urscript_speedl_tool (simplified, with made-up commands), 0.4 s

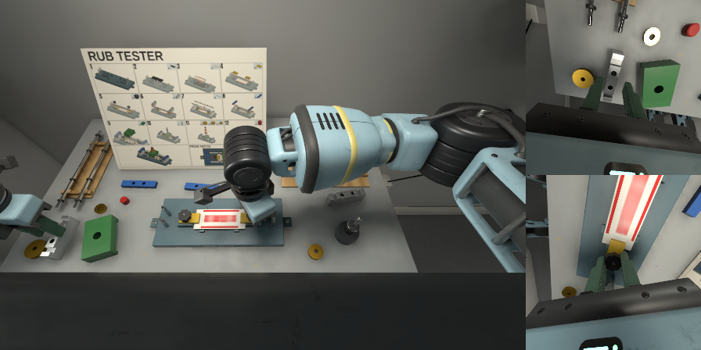R -23 466 207, 0 100 0, -51 0 86, 24. L -458 454 164, -1 100 0, 100 1 -1, 33. Base. Head 0 56. Camera 515, 0 83 56, 100 0 0

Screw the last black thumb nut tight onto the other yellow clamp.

right: speedl(in_tool([0.000, 0.000, 0.000, -0.01, 0.00, 2.08]), a=5)
right: rq_move(255)
left: speedl(in_tool([0.000, 0.000, 0.000, 0.00, 0.00, 0.00]), a=5)
left: rq_move(180)
set_base([0.000, 0.000, 0.000])
set_head([0.00, 0.00])
